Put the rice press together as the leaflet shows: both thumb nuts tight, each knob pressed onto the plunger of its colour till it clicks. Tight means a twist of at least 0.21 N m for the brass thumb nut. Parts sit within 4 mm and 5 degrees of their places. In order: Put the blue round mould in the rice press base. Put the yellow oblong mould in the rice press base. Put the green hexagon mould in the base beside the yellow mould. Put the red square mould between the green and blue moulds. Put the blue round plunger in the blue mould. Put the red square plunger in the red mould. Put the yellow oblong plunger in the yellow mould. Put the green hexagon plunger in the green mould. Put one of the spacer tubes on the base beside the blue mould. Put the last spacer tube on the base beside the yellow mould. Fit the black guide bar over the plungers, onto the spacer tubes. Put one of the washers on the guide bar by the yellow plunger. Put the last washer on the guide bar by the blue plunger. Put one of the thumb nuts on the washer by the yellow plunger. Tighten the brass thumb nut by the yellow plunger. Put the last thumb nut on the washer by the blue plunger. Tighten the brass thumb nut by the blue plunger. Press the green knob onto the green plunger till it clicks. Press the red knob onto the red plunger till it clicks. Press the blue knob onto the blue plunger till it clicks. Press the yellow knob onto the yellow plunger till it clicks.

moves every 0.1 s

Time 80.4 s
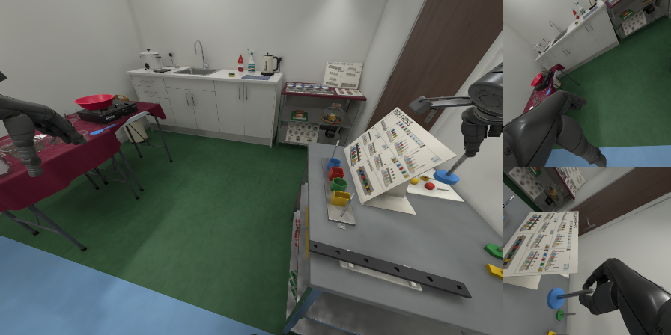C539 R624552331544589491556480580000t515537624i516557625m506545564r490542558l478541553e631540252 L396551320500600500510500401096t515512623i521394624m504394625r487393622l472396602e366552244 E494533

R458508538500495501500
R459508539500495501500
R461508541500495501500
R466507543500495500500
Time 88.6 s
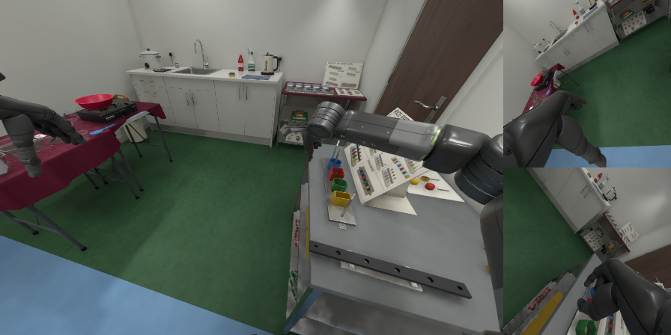C539 R552589375517598506504493600014t515526624i515567625m507544574r491540566l479539560e602540292 L396551320500600500510500401096t515512623i521394624m504394625r487393622l472396602e366552244 E494533

R522492448496493508500e545501460 Le500500500
R532494453497494506500
R538495456497495505500
R541495458497496505500
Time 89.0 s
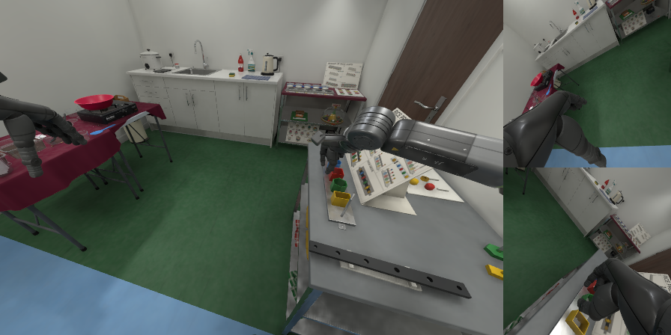C539 R563586355507600504495496600014t515526624i515567625m507544574r491540566l479539560e620542275 L396551320500600500510500401096t515512623i521394624m504394625r487393622l472396602e366552244 E494533

R540495461497496505500
R536496466497496504500
R527497474498497503500
R518497482498498502500
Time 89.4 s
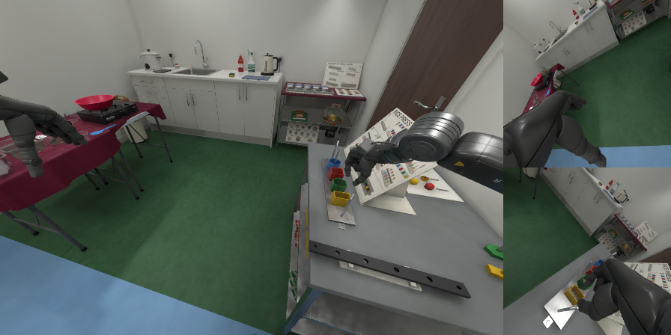C539 R577585341501600501490499600014t515526624i515567625m507544574r491540566l479539560e630548257 L396551320500600500510500401096t515512623i521394624m504394625r487393622l472396602e366552244 E494533

R509498491499499501500
R503499497
hold
hold
hold
